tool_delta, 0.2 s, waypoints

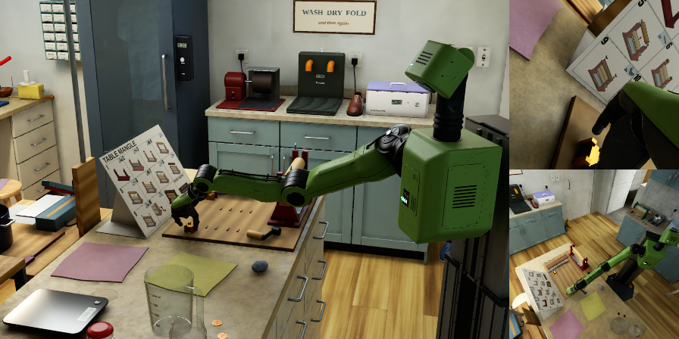R -223 846 1829, 13 96 24, -88 0 47, 27, tips 15 18 124, 15 76 125, 6 43 74, -10 40 66. Base. Camera 889, 0 34 94, 100 1 0

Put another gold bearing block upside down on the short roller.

R500500515t500500500i500500500m501500500r500500500 B500500500
